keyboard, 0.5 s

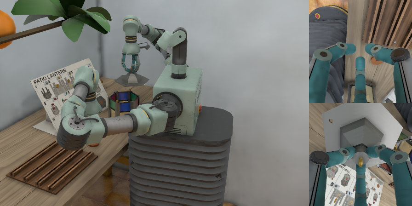R -114 603 1687, 0 100 0, -21 0 -98, 20, tips 0 -18 145, 16 10 145, -15 9 145. L -249 695 1185, 0 100 0, -97 0 -23, 19, tips 0 18 146, 15 -9 146, -14 -9 147. Base. Camera 854, 1 43 90, 100 -1 0

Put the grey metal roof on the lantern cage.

R> a22 f1 s97 z6 L> s1
